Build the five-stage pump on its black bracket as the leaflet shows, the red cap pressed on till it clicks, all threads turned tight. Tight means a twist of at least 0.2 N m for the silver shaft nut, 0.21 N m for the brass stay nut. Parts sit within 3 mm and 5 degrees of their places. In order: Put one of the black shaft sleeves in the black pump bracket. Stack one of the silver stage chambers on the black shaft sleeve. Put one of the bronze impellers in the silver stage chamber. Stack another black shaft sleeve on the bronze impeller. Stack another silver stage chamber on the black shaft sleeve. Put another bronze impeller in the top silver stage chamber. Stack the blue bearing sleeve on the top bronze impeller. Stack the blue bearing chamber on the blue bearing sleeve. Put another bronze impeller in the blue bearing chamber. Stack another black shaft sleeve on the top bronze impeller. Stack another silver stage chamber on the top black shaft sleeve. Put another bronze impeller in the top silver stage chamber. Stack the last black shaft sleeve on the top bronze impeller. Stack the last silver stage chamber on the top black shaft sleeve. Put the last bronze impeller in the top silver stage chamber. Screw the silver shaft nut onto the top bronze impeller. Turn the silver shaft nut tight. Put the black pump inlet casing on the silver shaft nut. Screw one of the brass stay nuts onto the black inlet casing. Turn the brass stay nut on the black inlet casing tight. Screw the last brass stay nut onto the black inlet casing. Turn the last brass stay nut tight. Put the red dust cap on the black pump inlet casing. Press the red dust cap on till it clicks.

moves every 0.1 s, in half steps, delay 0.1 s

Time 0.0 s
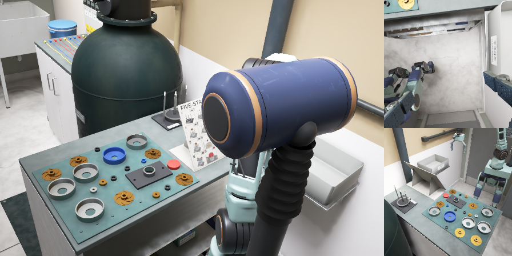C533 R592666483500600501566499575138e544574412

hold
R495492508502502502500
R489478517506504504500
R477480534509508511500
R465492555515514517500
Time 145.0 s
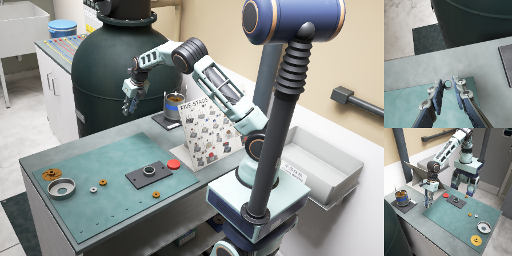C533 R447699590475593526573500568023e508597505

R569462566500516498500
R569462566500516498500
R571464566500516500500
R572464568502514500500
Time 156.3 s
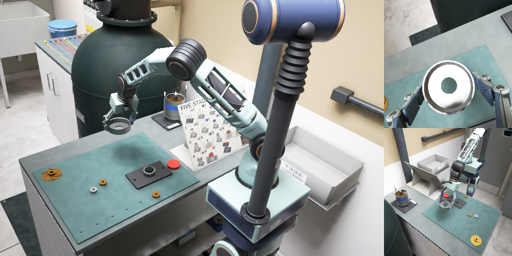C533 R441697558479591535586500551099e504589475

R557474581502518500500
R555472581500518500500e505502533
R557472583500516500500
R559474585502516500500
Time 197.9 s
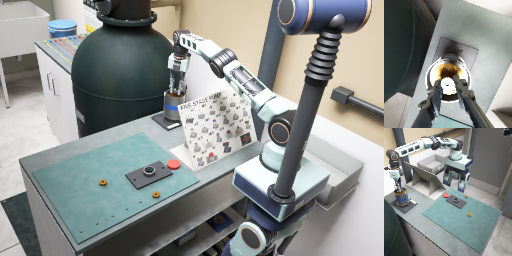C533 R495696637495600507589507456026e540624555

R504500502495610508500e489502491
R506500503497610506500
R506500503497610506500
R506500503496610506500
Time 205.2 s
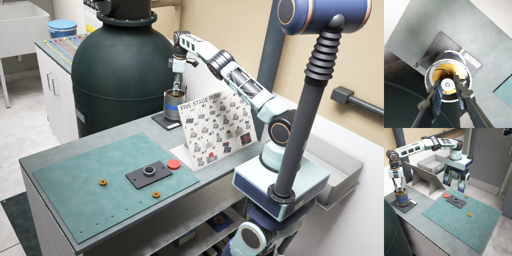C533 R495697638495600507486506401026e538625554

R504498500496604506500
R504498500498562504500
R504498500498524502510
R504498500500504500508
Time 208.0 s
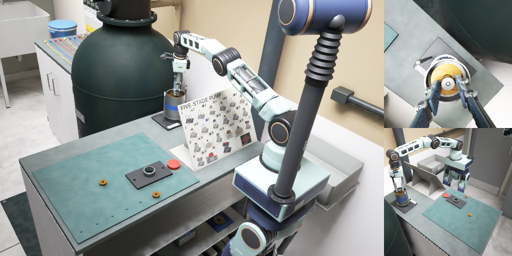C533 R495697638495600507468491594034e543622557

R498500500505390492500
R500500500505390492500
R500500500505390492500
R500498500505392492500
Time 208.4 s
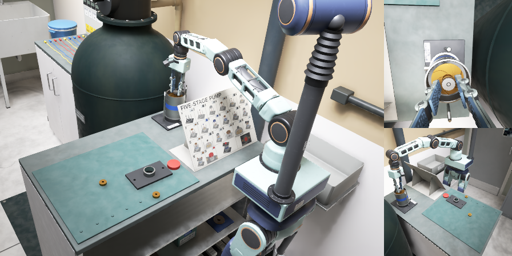C533 R495697638495600507408493539034e545622558

R500500500504400494500
R500502500504436496500
R500500500502478498500
hold
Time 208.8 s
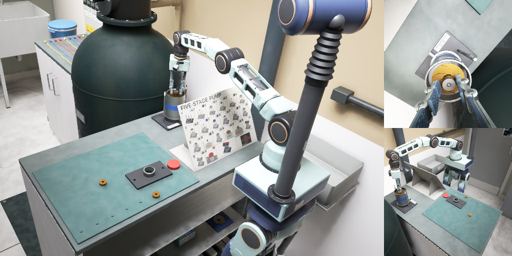C533 R495697638495600508400496491034e546621558

R500500500500500500488
hold
hold
hold
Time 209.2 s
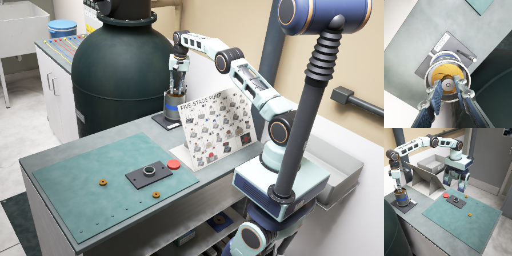C533 R495697638495600508400496491026e546621558

hold
R502500500500500500494
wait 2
R502500500498546504500
R502500500496594506500
R502500502495612508500e488504495
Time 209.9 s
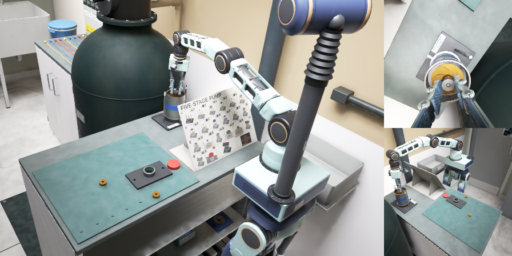C533 R495697638496600507403494525026e545622558

R502500502495610508500
R502500500495610508500
R504500500495610508500
R504500500495612508500
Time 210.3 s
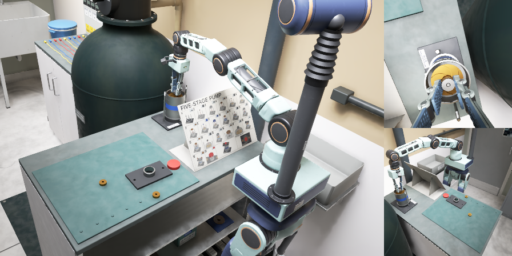C533 R495697638495600507454491588026e543622557

R504500500495612508500
R504500500496610506500
R504500500494608505500
R502500500493612507500
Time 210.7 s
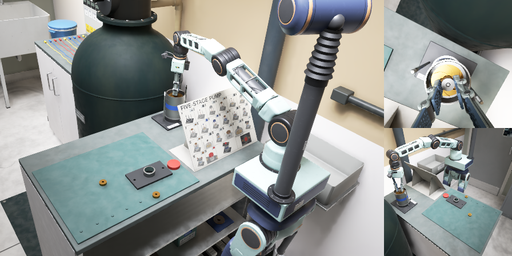C533 R495697638495600507535495593026e542623557

R502498500495610508500
R502498500496610506500
R502498500495612508500
R502498502495610508500
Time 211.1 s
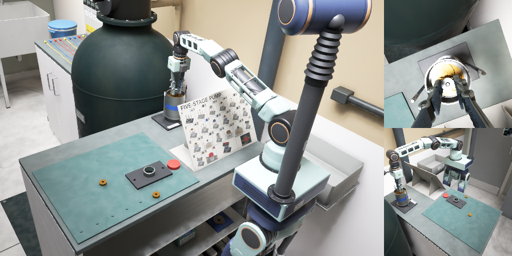C533 R495697637495600507593502536026e541623556

R502498502495608508500e490506495
R502496502495608508500
R502496502497610508500
R504496502497610508500
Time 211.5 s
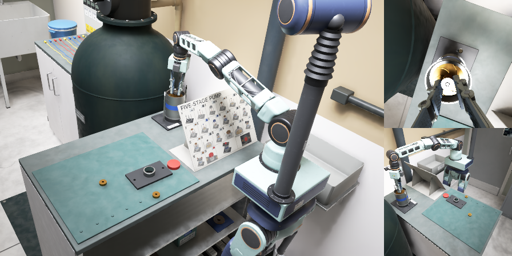C533 R495697637496600507589507455026e539624555

R504496502495610508500
R504498502495608508500
R506498503495610508500
R506498503495612508500
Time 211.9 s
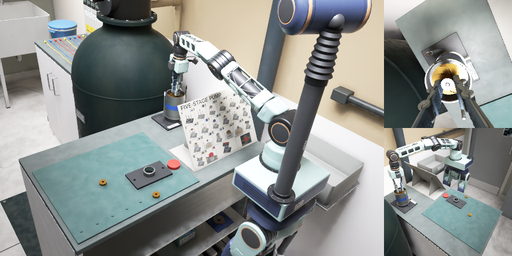C533 R495697638495600507527508404026e539625555

R506498501496610506500
R504498500496608506500
R504498500496602506500
R504498500498562502500
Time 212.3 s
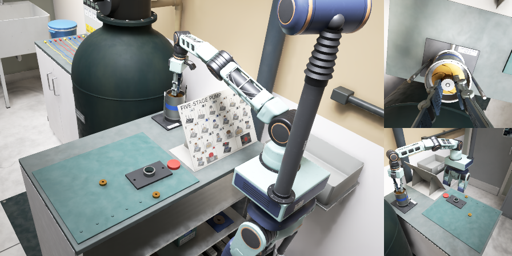C533 R495697638495600507449504414026e538625554

R504498500500524500510
R504498500500504500508
hold
hold
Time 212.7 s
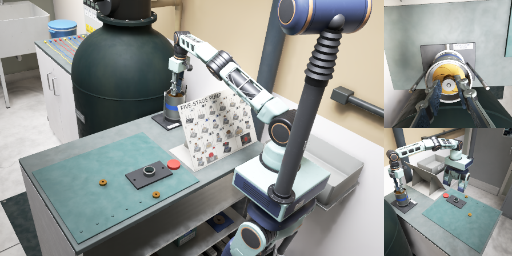C533 R496697638495600508440503420034e538625554

R498500498500492500500
R500500498502454496500
R500500500504412494500
R500500500505394492500e500502502
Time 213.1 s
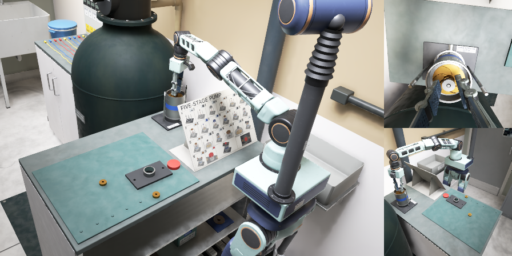C533 R495697638495600508470506405034e538624554

R500500500505390492500
R498500500505392492500
R500498500505392492500
R500500500505390492500
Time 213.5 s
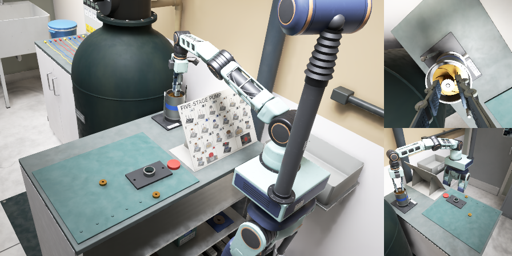C533 R495697638495600508551509415034e539624554

R500500500505390492500
R500500500505392492500
R500500500505398492500
R500500500502438496500
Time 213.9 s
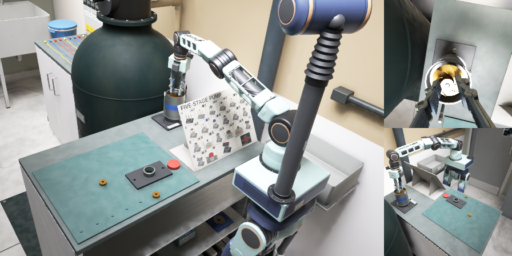C533 R495697638496600508598506479034e540624555

R500500500500478498500
hold
R500500500500500500481
hold
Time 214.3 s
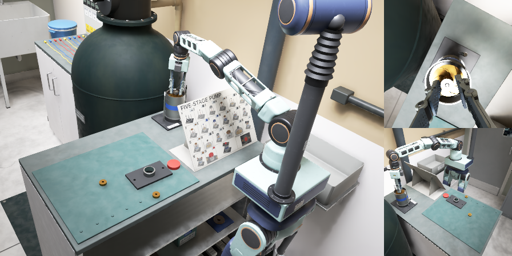C533 R495697638496600507599505489032e540624556

hold
hold
hold
hold
R502500498498548504500
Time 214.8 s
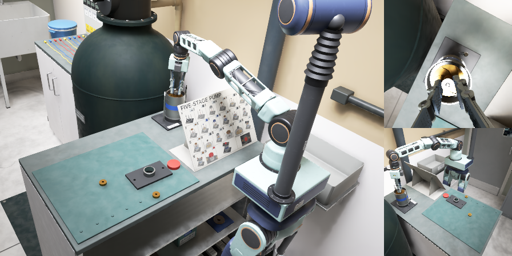C533 R495697638495600507599506489025e540624555

R502500498496594506500
R502500500495608508500
R502500500495608510500
R502500500495612510500
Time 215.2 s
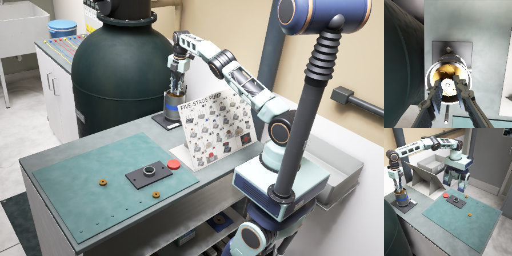C533 R495697638496600507572508431026e540625555

R502500500495610508500e491504493
R502500500495612508500
R502500500495610508500
R502500500495612508500
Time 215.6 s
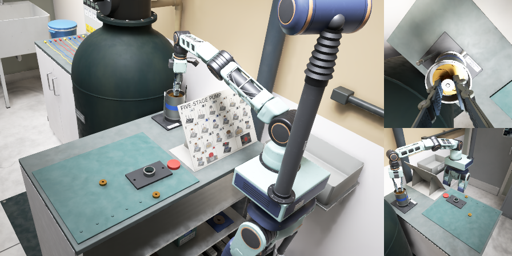C533 R495697638495600507507508401025e538625554

R500500500500500500500
hold
hold
hold
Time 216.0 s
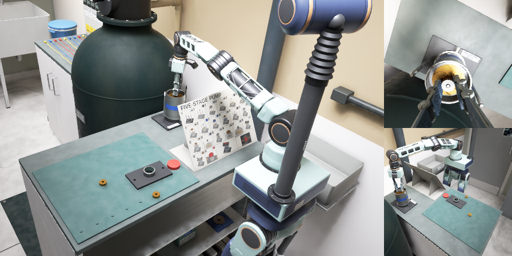C533 R495697638495600507485506401026e538625554

hold
R500498500502502500500
R500498500500516500500
R500498500500532502500
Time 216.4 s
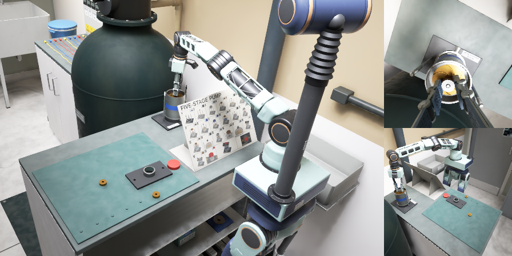C533 R495697638495600507481506402025e538625554

R500498500500540504500
R502498500498538502500
R502498500498524502500
hold
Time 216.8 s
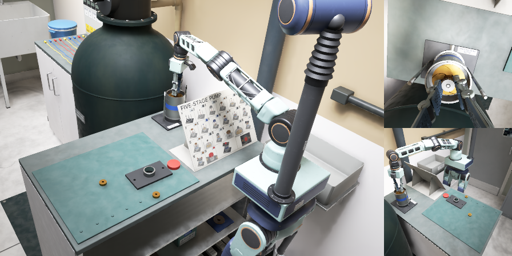C533 R495697638495600506458504409026e538626554

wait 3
R500496502
hold
hold
R500496502502500500510
R500496502502500500508
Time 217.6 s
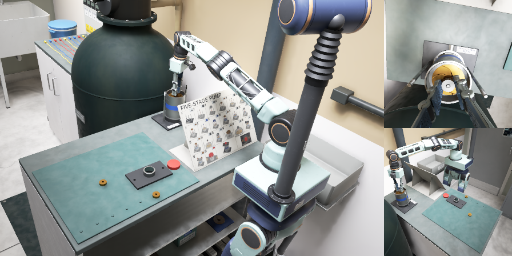C533 R495697638495600507458504409027e538625554

hold
hold
R500500500500494498500
R500500500502454496500
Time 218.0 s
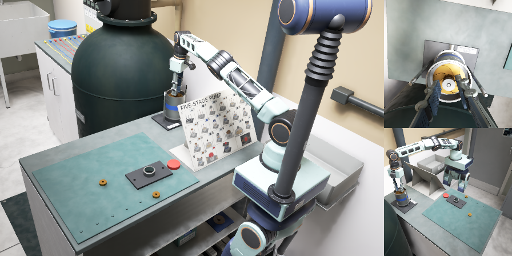C533 R495697638495600507459505409034e538625554

R500502500504412494500
R500500500505394492500
R500500498505392492500
R500500500505392492500
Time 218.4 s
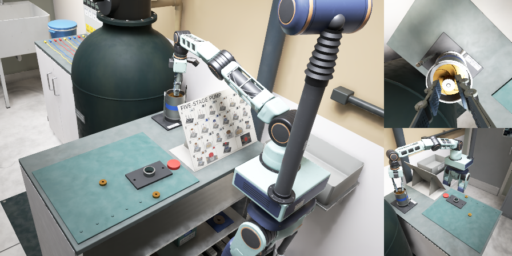C533 R495697638495600507531508405034e539624555

R500500500505390492500
R502502500505390492500
R500500500505390492500
R500498500505392492500e502500498
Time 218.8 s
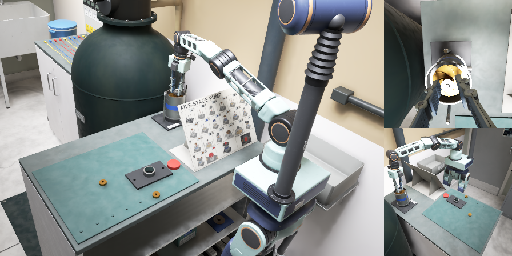C533 R495697638495600507591507460034e541624556

R500500500504398494500
R500500500502436496500
R500500500
R500500500500498500500
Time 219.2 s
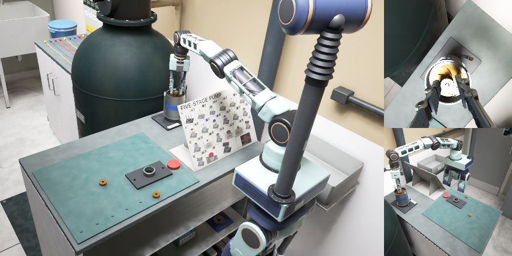C533 R495697638495600507600504508034e541624556

R498500500500500500481
hold
hold
hold
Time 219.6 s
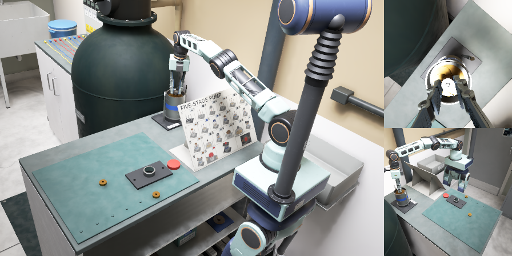C533 R495697638495600507600504508026e541624556

hold
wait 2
R502500500500516500500
R502500500498532502500
R502500500498536504500
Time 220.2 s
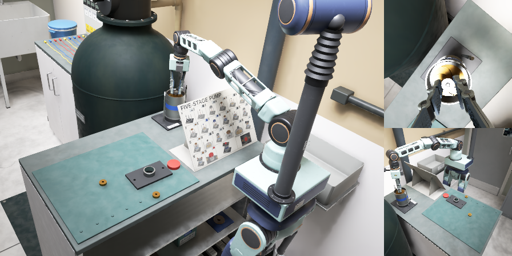C533 R495697638496600507600504500026e541624556

R502500500498534504500
R502500500500528502500
R502500502500518500500
R502500502500514500500
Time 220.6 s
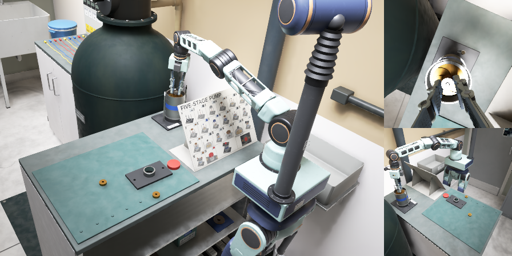C533 R495697638495600507597506478026e540624555

R500500500500500500500
hold
hold
hold
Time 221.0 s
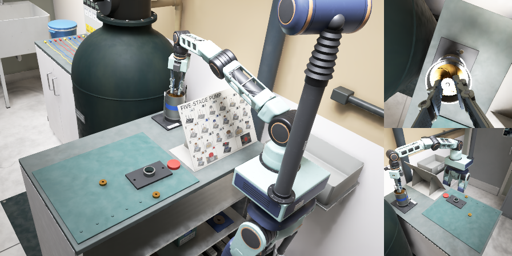C533 R495697638496600507597506477026e540624555

hold
R500500500500514502500
R500500500498528502500
R500500500498524502500
hold
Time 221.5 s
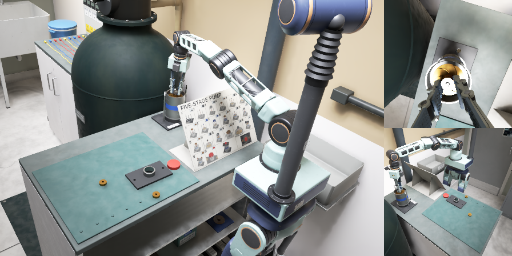C533 R495697638496600507594506466026e540625556

hold
R502500500502502500514
hold
hold
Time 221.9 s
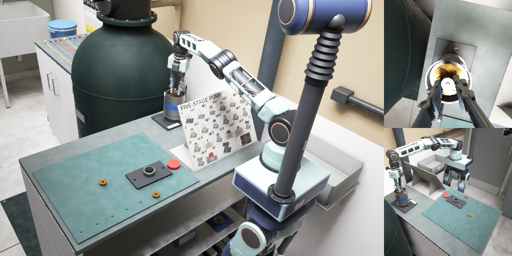C533 R495697638496600507593507464030e540624555

hold
hold
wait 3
R498502500
hold
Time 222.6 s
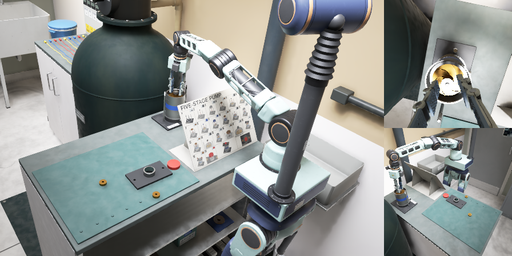C533 R495697638496600508593507463040e540624555

R500502500
hold
hold
R500476500
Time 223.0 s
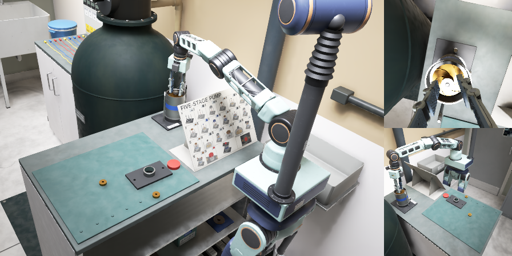C533 R495697638496600508593507463040e540624555

R499452494
R491440467500496500500
R480444434502490498500
R471468411504488496500
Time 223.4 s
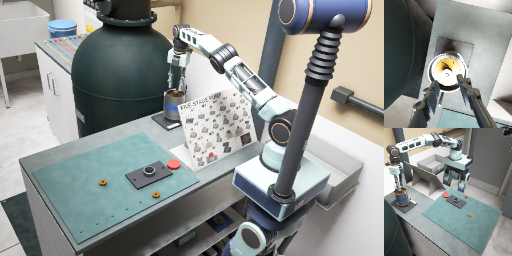C533 R493686631495600508594507467040e538612547

R468490401504486496500
R467506397504486496500
R468512399506486495500
R467516397506484495500
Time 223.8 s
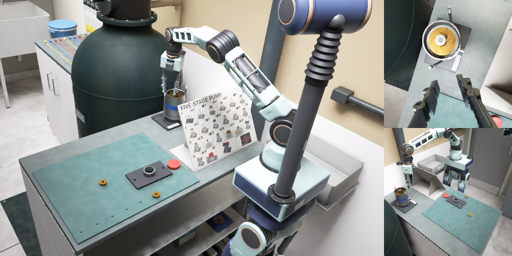C533 R486686609497599513597506477040e533596527

R464518399504484496528e485468422
R466520401504484496500
R466522403504486496500
R466522403506486497500
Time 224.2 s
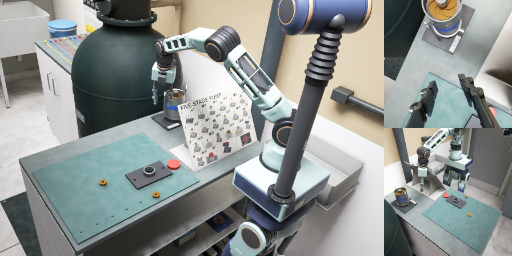C533 R478690586497599517599505489062e531589510

R470524401506484497500
R474526399506484499500
R478528400506484499500
R483530398506484499500
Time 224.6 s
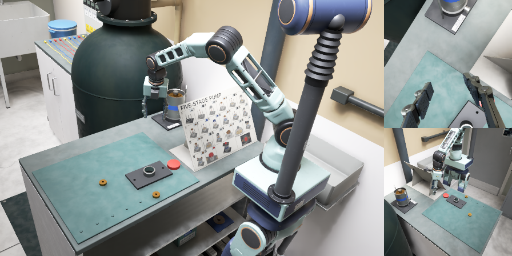C533 R472696565496598522600504501068e531585496

R491532399504486498500
R499532400504486498500
R500532400506486499500
R502534402506486499500
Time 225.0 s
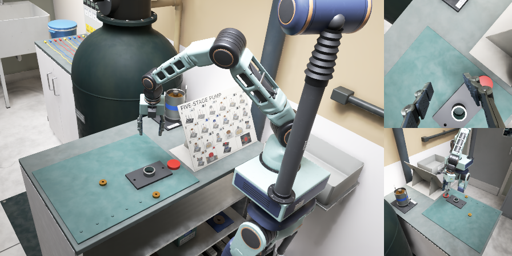C533 R471703542494596526599502513068e533583482

R506536400504486498500
R508542406504488498500
R505548416504490500500
R503552444
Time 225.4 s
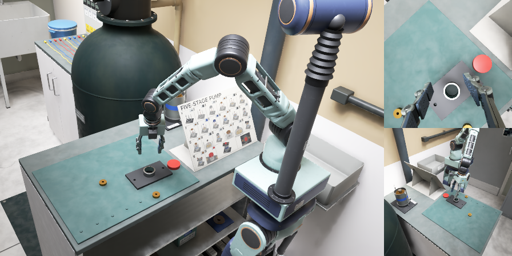C533 R473712521492595529598501522068e534585469

R502546476
R500528496
R500510500
hold
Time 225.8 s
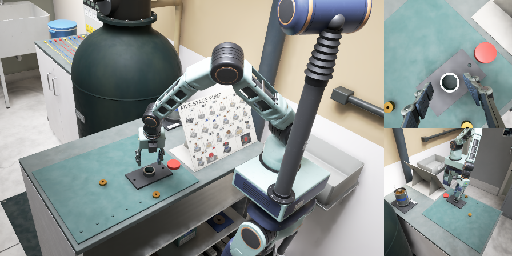C533 R473719518492595529597501522068e531588467

hold
R500520500
R500540500
R500544500
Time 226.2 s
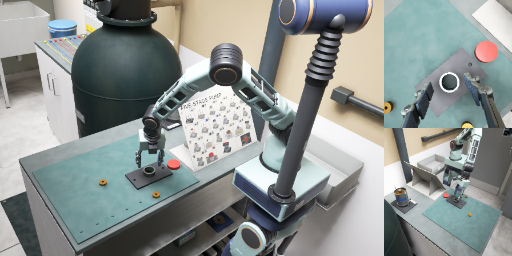C533 R473723518492595529597501523068e529591468

R500538500
R500528500
R500518500
R500510500
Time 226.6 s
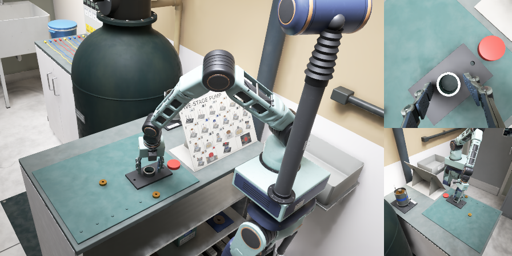C533 R473730518492595529597501523068e525595468

hold
hold
R500500500500500500470
hold
hold
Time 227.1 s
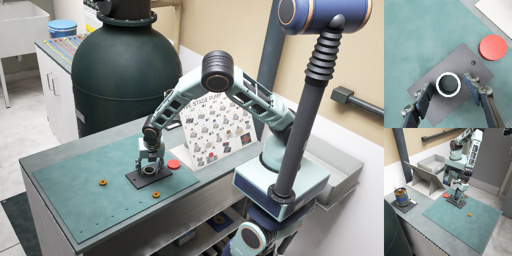C533 R473730518492595529597501523063e525595468

hold
hold
hold
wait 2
R500476500
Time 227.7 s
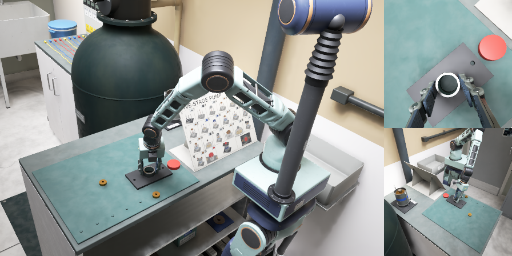C533 R473730518492595529597501522049e525595468

R498452504
R492428521
R484412541
R476418564500500500500
